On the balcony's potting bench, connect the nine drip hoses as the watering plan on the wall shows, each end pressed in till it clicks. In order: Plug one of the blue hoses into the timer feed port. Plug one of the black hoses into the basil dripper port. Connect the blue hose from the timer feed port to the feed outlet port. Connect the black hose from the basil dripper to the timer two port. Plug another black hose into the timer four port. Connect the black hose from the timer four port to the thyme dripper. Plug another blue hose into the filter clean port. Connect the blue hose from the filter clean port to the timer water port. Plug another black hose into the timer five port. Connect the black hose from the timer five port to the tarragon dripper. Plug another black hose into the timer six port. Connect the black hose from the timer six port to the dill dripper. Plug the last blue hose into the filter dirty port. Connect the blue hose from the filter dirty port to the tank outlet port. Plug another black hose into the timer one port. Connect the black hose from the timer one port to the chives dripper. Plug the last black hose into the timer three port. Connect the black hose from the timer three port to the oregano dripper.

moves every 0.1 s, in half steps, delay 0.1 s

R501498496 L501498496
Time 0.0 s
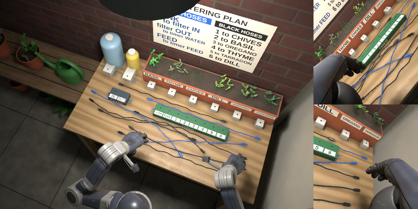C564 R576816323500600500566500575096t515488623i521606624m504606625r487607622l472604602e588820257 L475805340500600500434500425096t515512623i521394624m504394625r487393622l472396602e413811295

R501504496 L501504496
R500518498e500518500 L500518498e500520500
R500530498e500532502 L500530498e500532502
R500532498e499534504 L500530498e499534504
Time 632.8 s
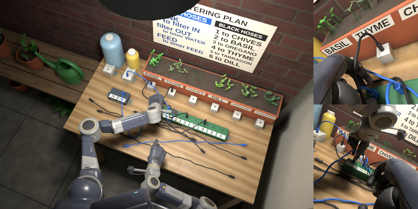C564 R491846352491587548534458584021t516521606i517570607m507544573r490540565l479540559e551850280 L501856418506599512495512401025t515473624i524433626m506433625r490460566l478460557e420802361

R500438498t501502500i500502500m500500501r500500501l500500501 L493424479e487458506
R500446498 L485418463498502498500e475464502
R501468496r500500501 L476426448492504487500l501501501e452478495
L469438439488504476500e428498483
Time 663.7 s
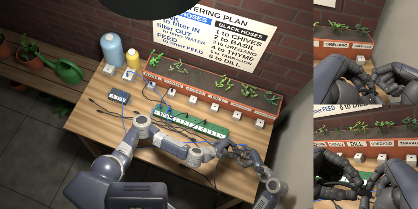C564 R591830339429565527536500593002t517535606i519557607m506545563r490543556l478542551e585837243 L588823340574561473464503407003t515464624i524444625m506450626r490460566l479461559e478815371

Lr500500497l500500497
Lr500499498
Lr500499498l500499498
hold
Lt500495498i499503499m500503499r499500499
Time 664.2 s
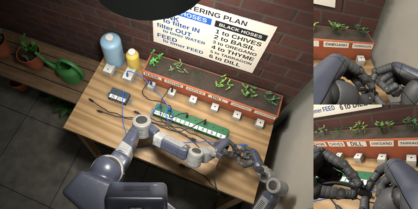C564 R591830339429565527536500593002t517535606i519557607m506545563r490543556l478542551e585837243 L588823340574561473464502407000t515462624i524445625m506449625r490459561l478460556e478815371

Rt501505498i501496498 Lt500494498r499500499l501500499
Rt500501499i500499499 Lr500499498
Rt500499500i500501500
Rt500498500i500502500 Ll500500499
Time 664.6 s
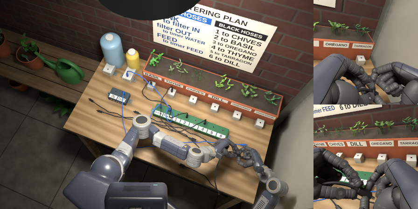C564 R591830339429565527536500593003t517534606i518557607m506545563r490543556l478542551e585837243 L588823340574561473464503407000t515462624i524445625m506449626r490459560l479460555e478815371

Rt501496501i500503500 Lt500496499m500502499
Rt500495500i499505500m500500501 Lr500500501
Rt499488500i498513500m500499505r500500503l500500503 Ll500500501
Rt499488501i498514500m500500506r500498506l500499504
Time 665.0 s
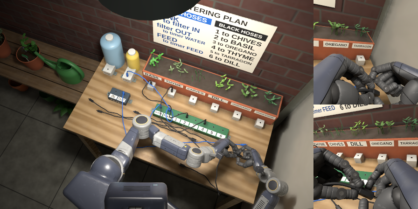C564 R591830339429565527536500593010t517529607i518562607m506545563r490543556l478542551e585837243 L588823340574561473464503407000t515462624i524445625m506451625r490458560l478460554e478815371

Rm500500506r500496505l501498506
Rt499497500m500500506r500498505
Rt500499499m500499505r500499505l500500502
Ri500501500r500501503l500500502
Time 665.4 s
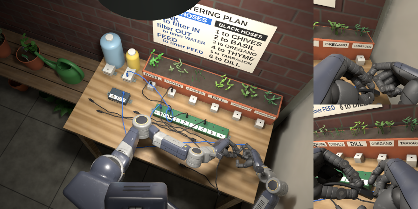C564 R591830339429565527536500593026t516519607i516575607m506544572r490540563l479540557e585837243 L588823340574561473464502407000t515462624i524445625m506451625r490458560l478460555e478815371

Rm500499502r500500502
hold
R498496500
R498486500 L498496500
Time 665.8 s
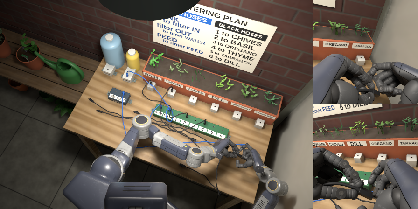C564 R591830339429565527536500593026t517519607i516575607m506543574r490540566l478540559e585837243 L588823340574561473464502407000t515462624i524445625m506451625r490458560l478460555e478815371

R498478498500500498500l500499501
R495484493505502495500 L496496501500500502500
R492494489507502491500 L495498507501498504500
R488506486510502489500 L490500523502496510500
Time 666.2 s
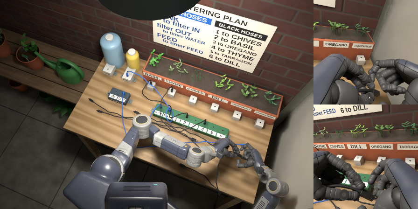C564 R591827339431567529537497593026t517519607i516575607m506543574r490540566l478539560e586837242 L588823341574562473464502407000t515462624i524445625m506451625r490458560l478460555e478815371

R486514484510502487500l501500500 L486504536501494518500e500472512
R486518486510502485500 L484510554504490525500e502462514
R486516486510502485500 L482512566506488529500
R486516486510502487500 L482512568505488533500
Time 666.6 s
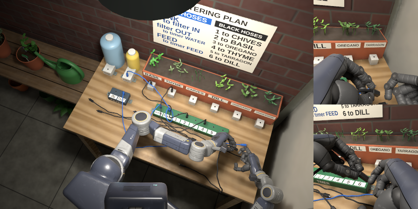C564 R589830336439571536537486592026t517519607i516576607m506543574r490540566l479539560e580842239 L585825350565573479470499405000t515462624i524446625m506451625r490458560l478460555e478810373

R486518486510502487500 L482512566505488533500
R486518486510502487500 L482514564505488533500
R484518483510502485500 L482514566505486533500e514466502
R484520485510502485500 L482514566505486531500e518466499
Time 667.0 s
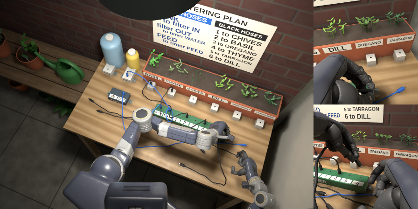C564 R587834333446573543537475590026t517519607i516576607m506543574r490540566l479539560e571848236 L580829366545588487480496402000t515462624i524446625m506451625r490458560l478460555e480803374

R486524486510502487500 L482518566505488531500e517472496
R484528485510502487500 L482530568505488533500
R484530487508502487500 L484542564505488531500
R483528491508502489500 L488558553504490525500
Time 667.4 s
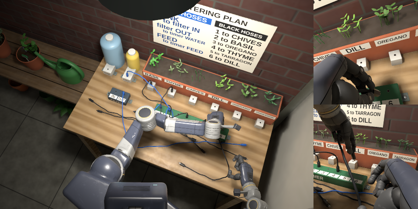C564 R584840330455574549535464586026t517519607i516576607m506543574r490540566l479539560e558855234 L576835381523597493491495401000t515462624i524446625m506451625r490458560l478460555e484797374

R485526492507502491500 L490568541503492519500
R489524494 L490562523502496510500
R492516497503500496500 L495548507501498504500e507514493
R494508497 L498524502
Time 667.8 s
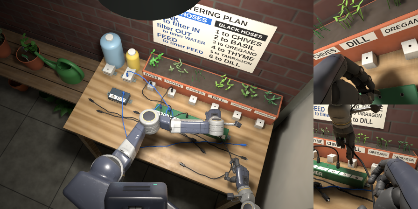C564 R582846329460574553534458584026t517519607i516576607m506543574r490540566l479539560e545858236 L573849389511599495496496400000t515462624i524446625m506451625r490458560l478460555e488800371

L498504500
hold
hold
hold
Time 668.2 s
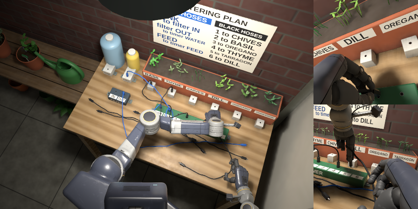C564 R582847329460574554534458584026t517519607i516576607m506543574r490540566l479539560e543859236 L573851389511599496496496400000t515462624i524446625m506451625r490458560l478460555e488801371

hold
hold
hold
L496500497506500503500
L494502497509500507500
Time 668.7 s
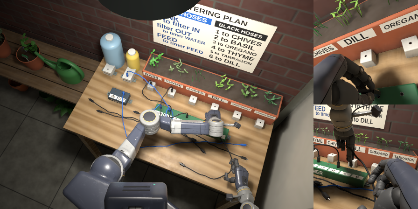C564 R582847329460574554534458584026t517519607i516576607m506543574r490540566l479539560e543859236 L573851389511599496496496400000t515462624i524446625m506451625r490458560l478460555e488801371

L495504495509500509500
L495504495509500507500
L493504495509500507500
R498498500 L495504495507500507500
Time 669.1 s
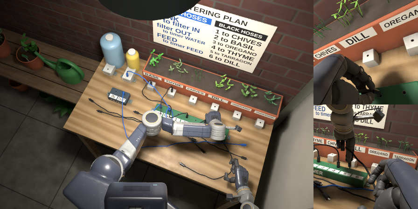C564 R582847329460574554534458584026t517519607i516576607m506543574r490540566l479539560e543859236 L572852389505600502496503400000t515462624i524446625m506451625r490458560l478460555e490800369

L496502497
L496500499502500500500
hold
hold
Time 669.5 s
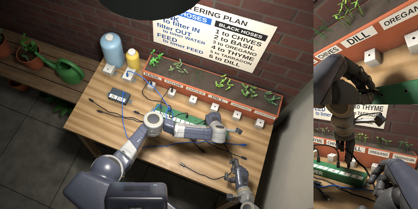C564 R582847329460574554534458584026t517519607i516576607m506543574r490540566l479539560e544859236 L572853388502600506496506400000t515462624i524446625m506451625r490458560l478460555e491800368

L498498500500500500500
hold
hold
hold
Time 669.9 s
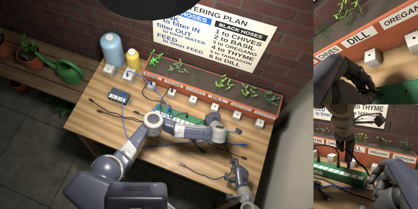C564 R582847329460574554534458584026t517519607i516576607m506543574r490540566l479539560e544859236 L572853388502600506496506400000t515462624i524446625m506451625r490458560l478460555e492800368

hold
hold
L498500498
L499504496
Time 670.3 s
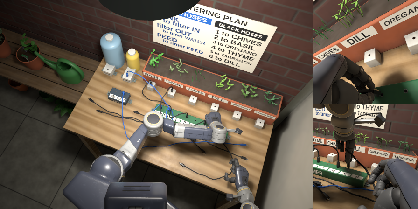C564 R582847329460574554534458584026t517519607i516576607m506543574r490540566l479539560e544859236 L572853388502600506496506400000t515462624i524446625m506451625r490458560l478460555e492800368

L498508498
L498510500
hold
hold
